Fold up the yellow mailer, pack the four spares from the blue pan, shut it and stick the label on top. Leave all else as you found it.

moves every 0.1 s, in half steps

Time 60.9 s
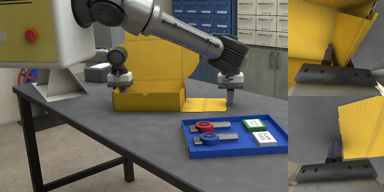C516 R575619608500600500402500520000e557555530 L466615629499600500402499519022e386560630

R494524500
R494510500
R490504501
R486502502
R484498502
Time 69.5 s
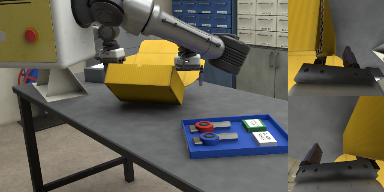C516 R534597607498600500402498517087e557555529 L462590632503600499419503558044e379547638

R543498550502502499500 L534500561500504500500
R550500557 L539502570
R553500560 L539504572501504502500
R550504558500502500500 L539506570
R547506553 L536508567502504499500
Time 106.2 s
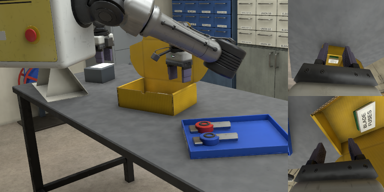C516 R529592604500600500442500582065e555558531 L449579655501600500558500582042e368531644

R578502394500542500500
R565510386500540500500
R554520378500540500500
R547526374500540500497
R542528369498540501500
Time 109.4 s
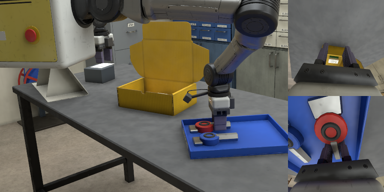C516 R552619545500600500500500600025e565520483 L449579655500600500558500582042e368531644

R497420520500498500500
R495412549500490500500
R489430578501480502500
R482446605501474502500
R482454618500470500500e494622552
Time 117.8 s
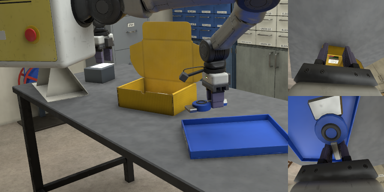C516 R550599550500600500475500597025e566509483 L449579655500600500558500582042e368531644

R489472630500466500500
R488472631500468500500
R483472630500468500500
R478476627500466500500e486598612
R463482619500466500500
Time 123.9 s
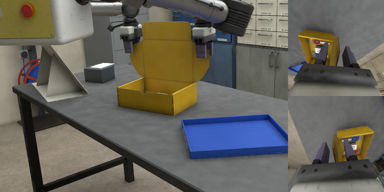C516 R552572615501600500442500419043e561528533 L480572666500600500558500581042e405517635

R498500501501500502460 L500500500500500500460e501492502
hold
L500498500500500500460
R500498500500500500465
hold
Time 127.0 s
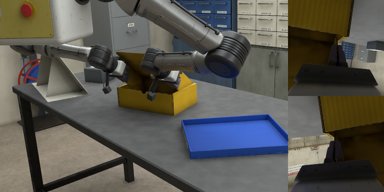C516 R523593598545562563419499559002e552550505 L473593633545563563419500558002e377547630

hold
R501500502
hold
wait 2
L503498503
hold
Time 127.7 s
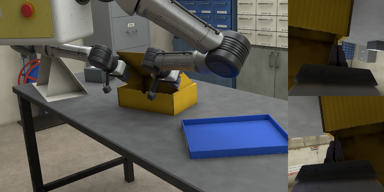C516 R523593598545563563419500559002e552550505 L473593633545563563419500559002e377547630

hold
hold
L501498502502498499518
hold
hold
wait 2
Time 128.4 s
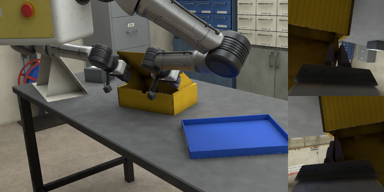C516 R523593598546563563419500559002e552550506 L474593634545563563419500558018e377547630

L499502498500500500500
L496496495
L480472473500502500500
L466448447499504502480
L486448415490508515500e521486507
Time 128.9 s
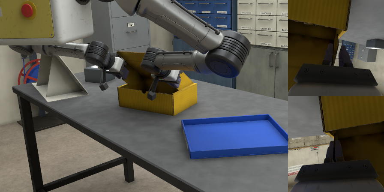C516 R523593598545563563419500559002e552550506 L470587628546563562419500559020e374546630

L517458393480514531500e571482500
L533458391472526548500e596468500
L529452404468536557500
L522454433474550555500
L520464453479560550500
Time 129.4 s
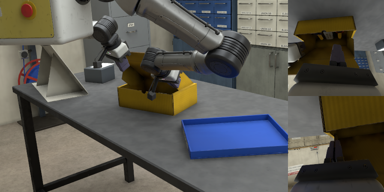C516 R523593598546563563419500558002e552550506 L475576604528589537441486579000e393537631

L516472468482566545500
L516478475483568542500
L514486483487572533500
L516496489489576526500
L515504494489578520500
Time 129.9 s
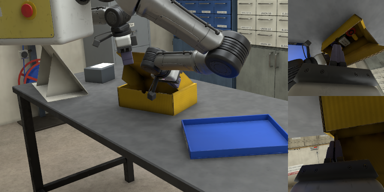C516 R523593598546563563419500559002e552550506 L479571599511599512504487599000e403526633

L516508498488576518500
L517512501488572518500
L518516505492564515500
L516530512494540508500
R500500500502500499518 L513540515499514502534
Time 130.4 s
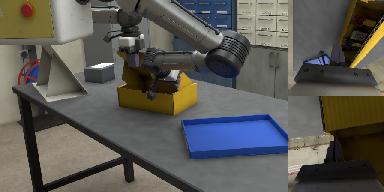C516 R523593598546563563419500558002e552550506 L484575599500600500558500581000e408523631

L503530503
L493512491
L490504486
R496494495 L487502485
R480472473 L490502488
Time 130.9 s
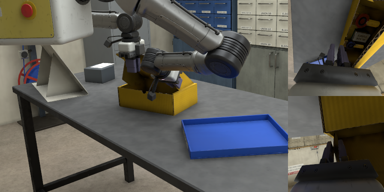C516 R523593598546562564419500559020e552550505 L483579598500600500559499581016e408526630

R470448446499502502480e513480482
R508452427495502504500e535438457 Le501496504
R564474432487494506500
R599494482473472501500
R600506542462448496500
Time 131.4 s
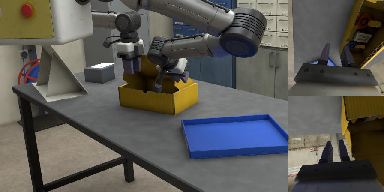C516 R530585585540569560415504552020e561532495 L482579597501600501559499581034e408525631

R585508586459438495500
R567508602461436495500
R543510614461434495500
R521512623459432493500
R488512624457432494500
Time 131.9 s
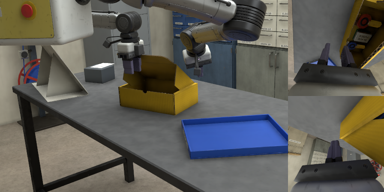C516 R546588611513588546402518493000e564529514 L482579597500600501559499581034e408525631

R460516614457432494500
R430522603457430494500
R411526596459432493500
R402526593459432493500e420506662
R406524585460436493500
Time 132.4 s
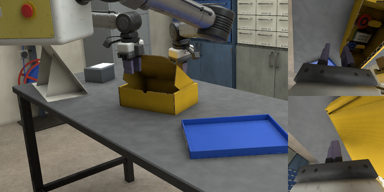C516 R528593638499599513426508433000e549534555 L482579597500600501559499581034e408525631

R437512558474456495500
R473506522
R502502499498498499500 L502502499
hold
R502500499
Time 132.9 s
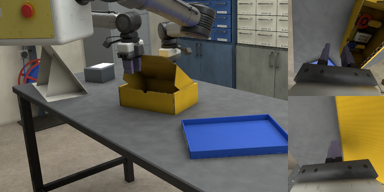C516 R520595646500600500441500419000e540534568 L482579597500600501559499581034e408525631

R502504499
R504528501 L501502502
R506554505 L503502503
R499556498 L504502505
R494536493 L504502507498502501500
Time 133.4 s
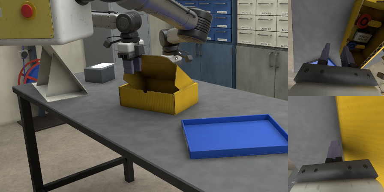C516 R520603646500600500441500419000e537537568 L482579598501600501559499581033e408525631

R496516493 L501516502
R497504497 L497534497
L494550493
L497556497
L501554504
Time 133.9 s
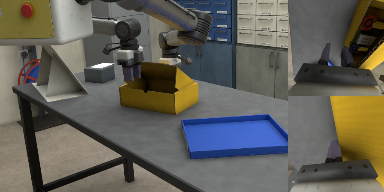C516 R520605646500600501441501420000e537538568 L481587596501600501559498581032e407529629

R497504497 L505548509
L505542511
L508540514497500503469
R497510497 L511542518
R497516497 L512540519
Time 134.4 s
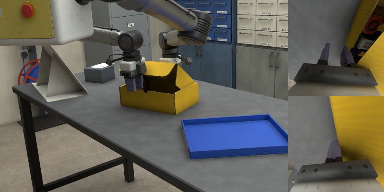C516 R520605646500600501441501420000e537538568 L483597599501600501559498581032e408534627

R496522495 L512536519
R496526495 L512532519
R496528493 L511526516
R496528493 L508522514
R494524495 L505528509
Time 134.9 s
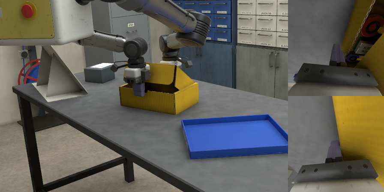C516 R520608646500600501440501420000e536540568 L487604603500600501559499581000e410537624

R495518497 L501536502
R495518497 L499536496
R497522497 L496528495e504508493
R497526497 L496518495
R496528495 L496512495
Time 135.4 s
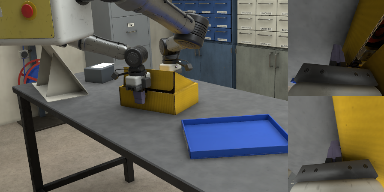C516 R520611646499600500441500419000e534541569 L486612603500600500559500581000e411540622

R498530494 L496508495
R498532494 L493504491
R498534494 L483498478
R498536494 L473490464
R498532494 L471476463
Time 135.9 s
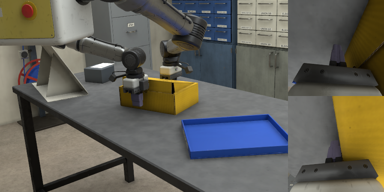C516 R520614646499600499441498420000e533543569 L483613599500600500559500581000e409542622

R498524494 L477464469
L487472483
L493488491
R498516494
hold
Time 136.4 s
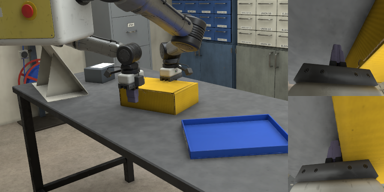C516 R520615646499600500441499420000e532543569 L480607595500600500559500581000e407540624

hold
hold
L499502496
L498502492
hold
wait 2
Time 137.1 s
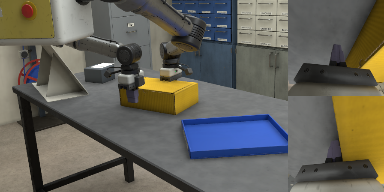C516 R520615646499600500441499420000e532543569 L480607595500600500559500581000e407540624

R507468502 L490482501
R516422506e534460496 L484464502
R526386505e551444488 L483454507
R530380496e553444481 L486454510
R520380490 L486456508
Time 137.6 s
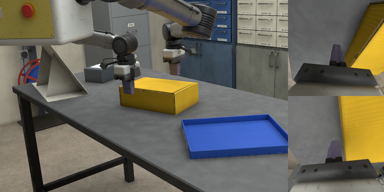C516 R525593645500600501441501420000e541534567 L477598596500600500559500581000e404536628

R509390493 L483460505
R504428499 L488474503
hold
R499500498 L500500500
hold
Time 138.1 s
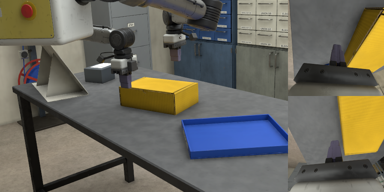C516 R525581645500600500441500420000e545527566 L475593596500600500559500581000e402533630

hold
hold
L501502502
L501502502
hold
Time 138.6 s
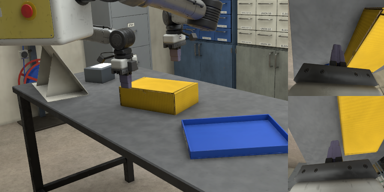C516 R525581645500600500441500420000e545527566 L475593597500600500559500581000e402533630

R501500502 L502500501
hold
L500500500
B501501499
B502503492
B505507482
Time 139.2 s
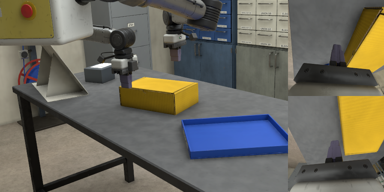C516 R526581645500600500440500420000e545527566 L475593597500600500560500580000e402533631

B508512471
B510517461
B512522451
B515526443
B516530435
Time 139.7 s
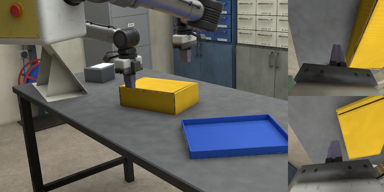C516 R537581636500600500429500430000e544527555 L479594596500600500571500570000e412533641

B515534429
B514538424
B514541421
B512544417
B509545416
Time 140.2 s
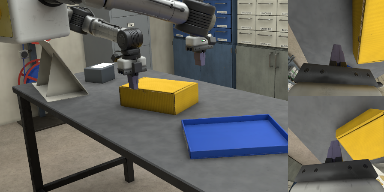C516 R548580615500600500412501452000e532527535 L482593592500600500588500548000e429533653

R498502499 B507546416
B504545418
B501543421
B499540425
B497537430
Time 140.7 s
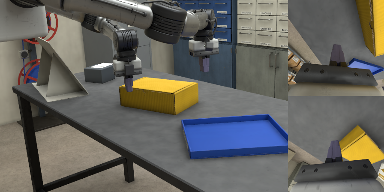C516 R547581587500600500402501479000e509527515 L477593585500600500598500521000e445533658

B495533437
B494528445
B494523453
B495517463
B496513473
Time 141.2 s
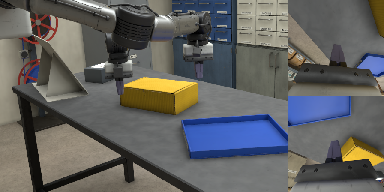C516 R539581567500600500400500498000e488527504 L470593578500600500600500502000e453533657

B497508483
hold
hold
hold
hold
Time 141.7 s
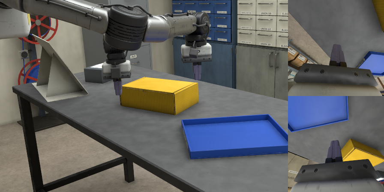C516 R538581564501600500400501501000e485527502 L469593577500600500600500499000e454533656

hold
hold
hold
L498490559512478497500
L494480618521456494500
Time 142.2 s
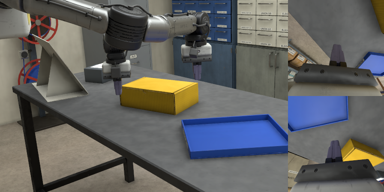C516 R538581564500600500400500501000e485527502 L469593580501600503600499504000e453533659

L492474654527446492500
L491474650527446492500
L492474646527444492500e469470596
L492472646527444492500e464466593
L491472650527444492500e459466591
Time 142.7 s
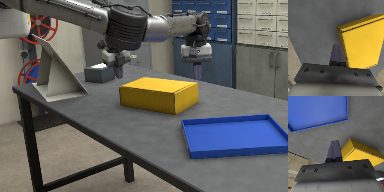C516 R538581564500600500400500501000e485527502 L467586619501596526586486549000e446526684

L489472649527446492500
L488474647527446494500e457450581
L488472647527444494500e458436572
L491472648529444492500e459428566
L490474646529446492500e453440561
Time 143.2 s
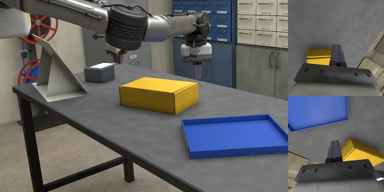C516 R538581564501600500400501501000e485527502 L464579657489588546552466578000e434512705

L487480643527446492500e451444556
L487486643527444492536e451458547
L489494643527444492500e450478542
L488504641527446492500e452496535
L486516639527446492500e454504530
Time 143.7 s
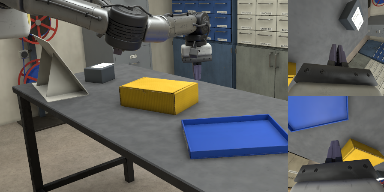C516 R538581564501600500400500501000e485527502 L461576694469577556508444582008e421504717

L486526639527446492500e466510520
L488530639527446492500
L490532638527446492500
L489534636527448492500
L489534634527448492500
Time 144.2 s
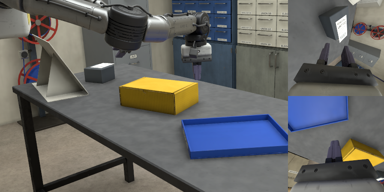C516 R538581564500600500400500501000e485527502 L457584731446567552467427560036e415509721

L490530624525452493500e520534484
L492528610521456494500e526536474
L497522584517468493500e530536473
L498514542509484495500
L501506510
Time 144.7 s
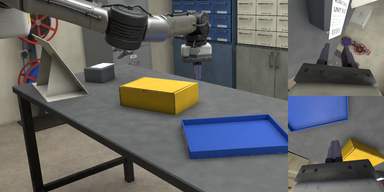C516 R538581564501600500400501501000e485527502 L454589755433562541448421532036e420517716

hold
hold
hold
hold
hold
hold
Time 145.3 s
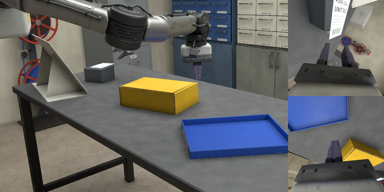C516 R538581564500600500400500501000e485527502 L455590755434562542448421533036e420517716

L493530506
L485558513
L475558515
L473536516
L471516521500500500500
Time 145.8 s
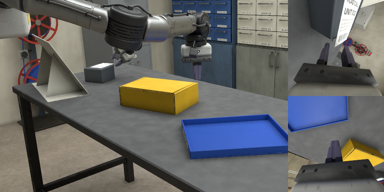C516 R538581564500600500400500501000e485527502 L450600759433562542448421533036e420524713

L469506521
L479504514
L493502504
hold
L502498499500500500464
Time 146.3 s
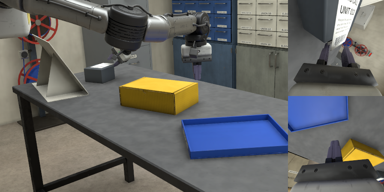C516 R538581564500600500400500501000e485527502 L446601761433562542448421533036e417524715

hold
hold
hold
hold
hold
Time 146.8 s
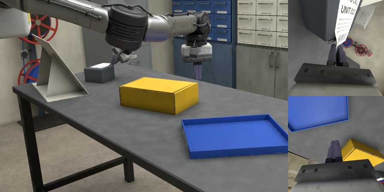C516 R538581564501600500400501501000e485527502 L447600761434562542448421533002e417524715

hold
hold
hold
hold
L494488502
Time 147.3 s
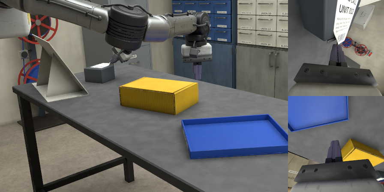C516 R538581564501600500400501501000e485527502 L447600761433561542448421533000e417523715

L494468502
L495448504
L497438505e478452525
L502426501e478446525
L509420495500504500500e478446523
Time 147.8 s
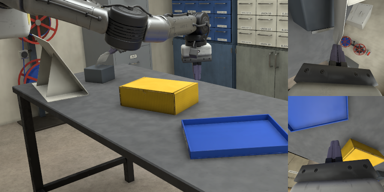C516 R538581564500600500400500501000e485527502 L447585761434562542448421533000e412513721

L528428490499520498500e484450517
L553444483497540497500
L575458472496556495500
L585464463496562495500
L589468454496566495500
